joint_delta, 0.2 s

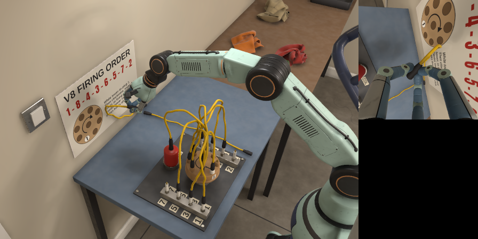R joints -1 42 60 13 42 33, 753 49 1074, 51 15 -85, 70 -65 30, 8, tips 0 -19 146, 4 5 142, -9 4 141. Torso joints 292. Base. Camera 114 777 1904, 37 -63 -69, -86 -52 1

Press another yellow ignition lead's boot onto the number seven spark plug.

R500500501501499499499t500528482i495480490m501488496 B500528500
